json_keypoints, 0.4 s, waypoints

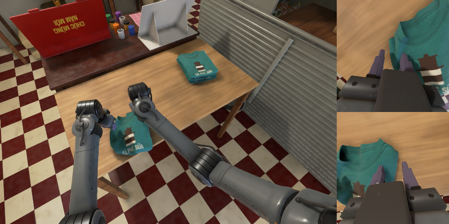R 667 -167 840, 23 -5 -97, 1 -100 6, 42. L 685 3 837, 20 -11 -97, -71 -70 -7, 38. Base. Head -32 56. Camera 220 -38 1506, 47 -30 -83, -53 -85 0
{"right": {"points": [639.7, -160.0, 957.2, 666.4, -135.6, 838.6, 667.1, -197.6, 842.3]}, "left": {"points": [660.7, 16.2, 953.3, 664.4, -17.5, 834.5, 705.7, 23.5, 838.5]}, "base": [0.0, 0.0, 0.000], "head": [-0.560, 0.976]}

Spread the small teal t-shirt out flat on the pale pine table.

{"right": {"points": [652.5, -163.6, 945.2, 686.9, -144.1, 828.3, 670.6, -199.3, 828.5]}, "left": {"points": [670.5, 14.7, 939.5, 682.0, -24.3, 823.4, 711.2, 21.0, 823.6]}, "base": [0.1, -0.1, 0.000]}
